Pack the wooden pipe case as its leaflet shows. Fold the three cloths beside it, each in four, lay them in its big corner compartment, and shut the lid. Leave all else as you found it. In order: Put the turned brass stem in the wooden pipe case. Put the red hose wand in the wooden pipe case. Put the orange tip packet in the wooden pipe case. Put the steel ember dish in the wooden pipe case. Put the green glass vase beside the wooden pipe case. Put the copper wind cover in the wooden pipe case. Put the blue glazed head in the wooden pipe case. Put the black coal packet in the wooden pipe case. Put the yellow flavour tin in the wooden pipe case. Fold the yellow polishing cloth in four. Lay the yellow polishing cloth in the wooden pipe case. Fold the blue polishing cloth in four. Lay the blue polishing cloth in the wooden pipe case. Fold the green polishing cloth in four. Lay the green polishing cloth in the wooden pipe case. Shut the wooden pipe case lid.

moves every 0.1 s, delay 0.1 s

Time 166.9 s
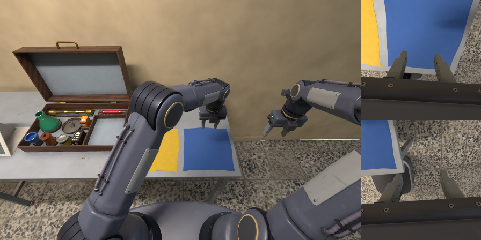C552 R593643341499600500600501501065e580541276 L530657360500600500600500502047e483564306 E500552

hold
hold
hold
hold
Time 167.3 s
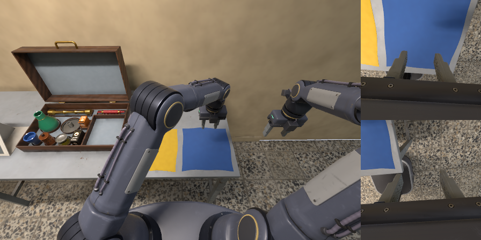C552 R593643341499600500600501501065e582541276 L530657360500600500600500502047e485564306 E500552

hold
hold
hold
R491500500500497500500 L493499499500503500500
R482502501500494500500 L485500498500506500500
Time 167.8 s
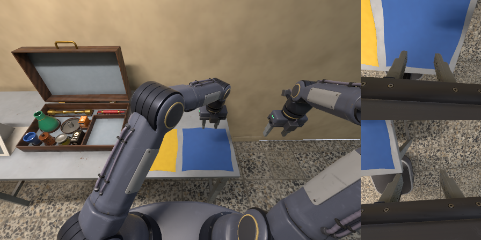C552 R594643341499600500600501501065e581541276 L530657360500600500600500502047e485564306 E500552

R471503503500491500500 L476501498500509500500
R464504504500488500497 L470501497500512500500
R456506505500485500500 L464501497500515500500
R452507505500483500500 L462501497500517500503
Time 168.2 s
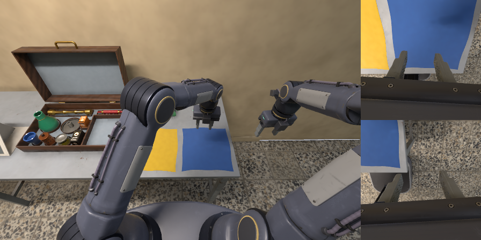C552 R581645343499600500599501516065e579541279 L520658360500600500599500487047e476559306 E500552

R451506505501483500500 L460502497500517500500
R451506505501483500500 L460502497500517500500
R450507505500483500500 L459502497500518500500
R451507506500483500500 L460501497500517500500
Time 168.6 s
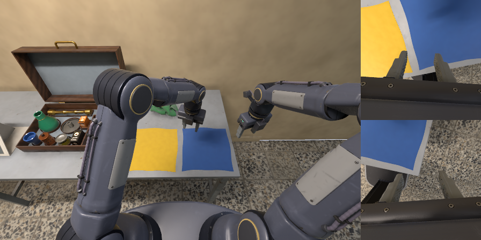C552 R564647344500600500593500537062e576541283 L506659359500600500594500466049e467556307 E500552

R451506506500483500500 L460502497500517500500
R451506506500483500497 L460502497500517500500
R450507506500483500500 L459502497500517500500
R451507505501483500500 L460501497500517500500
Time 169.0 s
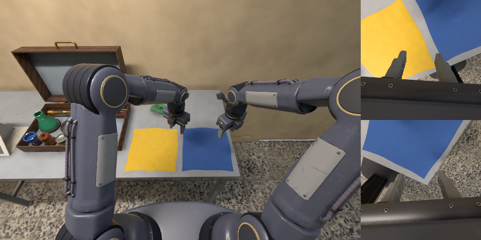C552 R544651347500600500581500559059e570544291 L490660358500600500583500444050e455553306 E500552

R451507505501483500500 L460501497500517500503
R451507506500483500497 L460502496500517500500
R451508506500483500500 L460503497500518500500
R453509505500483501500 L461503497500518501504
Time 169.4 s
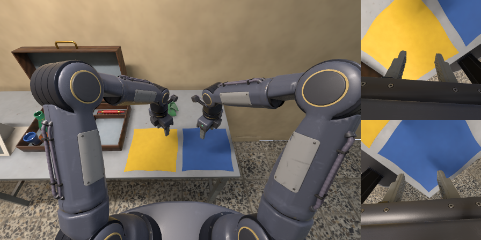C552 R521654350501600500562500578056e559549303 L472661356501600500564500423053e440551305 E500552

R456512504500483501500 L463505497500517501500
R458515504501483500500 L463507496500517500500
R461519504501483500500 L465511497500517500500
R463523503500483500500 L466514497500517500500
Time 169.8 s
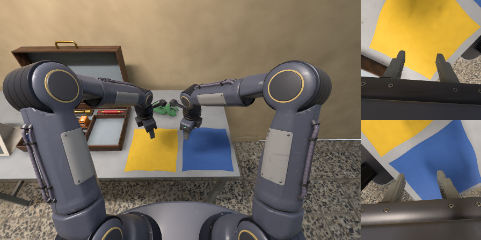C552 R505659352500600500544500590056e552553309 L458663355500600500546500411054e433551303 E500552

R468527502500484500500 L471518497500517500500
R472529502501484500500 L473522497501517500500
R476528501501485501500 L477524496501516500500
R479526501500486501500 L481524496500514500500
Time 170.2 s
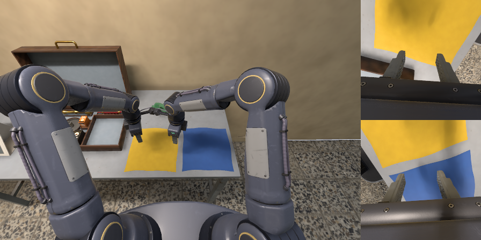C552 R490672353501600500518500598056e539565318 L444672354500600500520500402054e423556305 E500552

R483522501500489500500 L486520497500511501500
R486518501500491500500 L489517498500509501500
R490514500500493501500 L491513498500507500500
R493510499501495501500 L494509499500505500500
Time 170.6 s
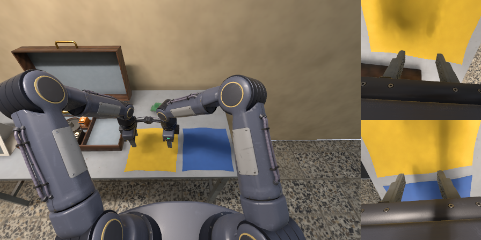C552 R483681353501600500503500600056e534572322 L438681353500600500504500400054e420561308 E500552

R497504499501497500500 L497503499
hold
R501499500500500500500
hold
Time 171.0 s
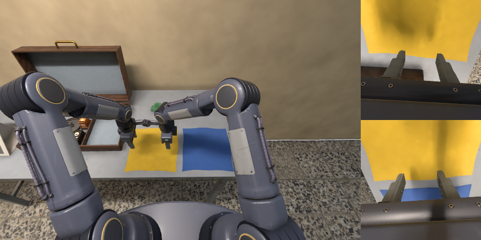C552 R481682353500600500499500600056e533573322 L437682353500600500501500400054e419561309 E500552

hold
hold
R502499498 L502499499
L503499499
R502499499
